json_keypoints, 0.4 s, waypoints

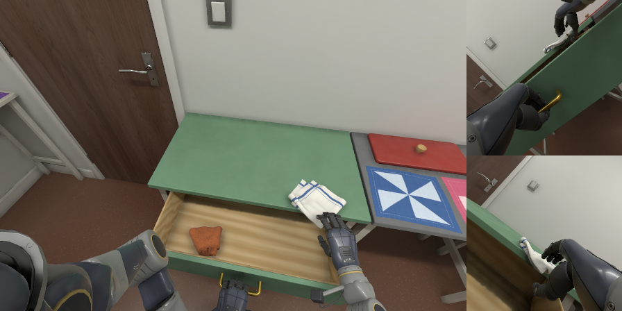R 434 -204 803, 73 18 -66, 64 16 75, 54, tips 15 12 124, 21 81 125, 4 82 125, -12 85 122, -27 83 111. L 236 13 695, 51 -4 -86, -86 8 -51, 0, tips 16 -48 122, 21 -58 125, 5 -51 125, -12 -56 121, -27 -60 109. Base. Camera 110 14 1456, 65 13 -75, 19 -98 0
{"right": {"points": [346.5, -225.7, 882.3, 410.5, -209.4, 775.4, 457.9, -197.7, 831.4], "thumb": [15.4, 12.4, 124.0], "index": [21.3, 81.2, 125.2], "middle": [4.0, 82.3, 125.1], "ring": [-12.5, 84.6, 121.9], "little": [-26.5, 82.5, 110.9]}, "left": {"points": [174.5, 18.2, 798.0, 227.0, 14.1, 689.7, 244.1, 12.4, 699.9], "thumb": [15.6, -47.7, 121.7], "index": [20.6, -57.8, 124.7], "middle": [4.5, -51.5, 125.1], "ring": [-12.2, -55.6, 121.0], "little": [-27.4, -60.2, 108.5]}, "base": [0.0, 0.0, 0.000]}

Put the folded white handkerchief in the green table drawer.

{"right": {"points": [370.3, -219.8, 884.0, 437.4, -202.6, 781.3, 476.9, -192.3, 827.3], "thumb": [15.5, 18.6, 124.0], "index": [21.3, 73.6, 125.2], "middle": [4.1, 74.4, 125.1], "ring": [-12.5, 76.8, 122.0], "little": [-27.6, 90.5, 108.9]}, "left": {"points": [172.0, 19.7, 801.3, 224.8, 14.6, 693.2, 241.9, 13.1, 703.5], "thumb": [15.8, -73.0, 107.5], "index": [19.9, -41.8, 118.3], "middle": [4.8, -46.4, 122.6], "ring": [-12.0, -53.3, 120.1], "little": [-26.0, -55.1, 107.2]}, "base": [-0.2, 0.0, 0.000]}
